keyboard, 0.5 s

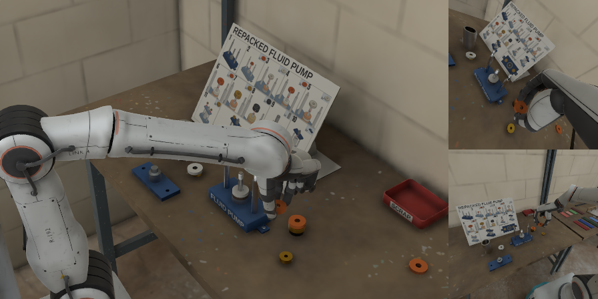R 115 967 1086, 1 100 4, 44 -4 90, 30, tips 21 39 177, 34 89 178, 9 91 177, -14 60 80, -31 59 72. Base. Camera 1104, 0 60 80, 100 0 0

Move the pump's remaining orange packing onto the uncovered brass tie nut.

> d20 f82 s35 e3 x15
